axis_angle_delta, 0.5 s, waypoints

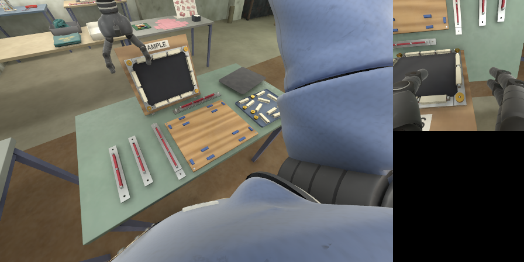R 801 9 294, 0 0 -100, 0 100 0, 138, tips 0 -81 177, 15 79 179, -15 79 179. Base. Camera 126 -32 585, 56 -24 -80, -39 -92 0

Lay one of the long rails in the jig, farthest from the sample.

position: 0.0 0.0 0.0; rotation: -0.58 -0.69 0.43 0.1; gripper: 10.5; thumb: 0.0 1.3 0.0; index: 0.0 -2.2 -0.1; middle: 0.0 -2.2 -0.1
